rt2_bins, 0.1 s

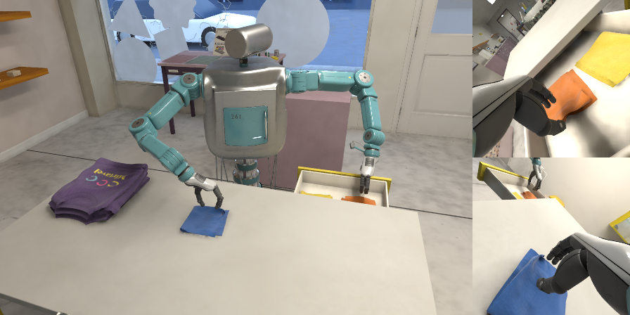R 534 -161 861, 2 8 -100, 26 96 8, 42, tips 15 19 124, 21 76 126, 4 76 125. L 350 495 772, 0 0 -100, -93 36 0, 40, tips 15 -19 124, 21 -74 126, 4 -74 126. Base. Camera 1570 -64 1618, -88 1 -48, 3 100 -4

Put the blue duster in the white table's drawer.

0 129 128 127 129 128 129 168 128 127 128 128 126 128 128 126 128 128 128 128 128 128 128 148 128 128 128 128 128 128 128 128 128 128 128 128
